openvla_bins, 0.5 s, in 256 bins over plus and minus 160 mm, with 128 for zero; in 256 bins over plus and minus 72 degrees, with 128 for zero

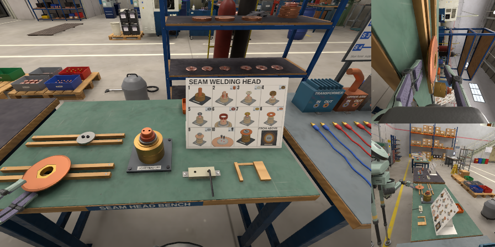R -524 217 511, 26 -48 83, 4 -86 -51, 50. Base. Head -4 40. Camera 538, 0 -77 -64

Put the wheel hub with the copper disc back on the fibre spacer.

135 114 146 128 128 128 107 128 128 128 128 128
